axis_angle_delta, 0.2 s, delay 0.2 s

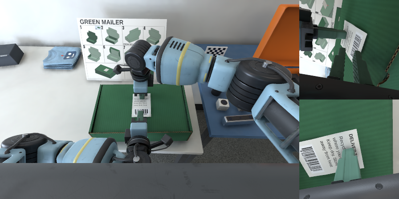R 517 32 886, 1 0 -100, 100 2 1, 0. L 409 33 904, 93 2 -36, -36 0 -93, 15. Base. Head 0 54. Camera 144 0 1378, 58 0 -81, 0 -100 0

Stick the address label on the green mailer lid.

right position: 0.0 0.0 -0.3; rotation: 0.25 0.96 0.11 0.1
left position: -0.9 0.0 0.4; rotation: 0.67 0.03 0.74 0.2
base: 0.0 0.0 0.0
head: 0.0 -0.2
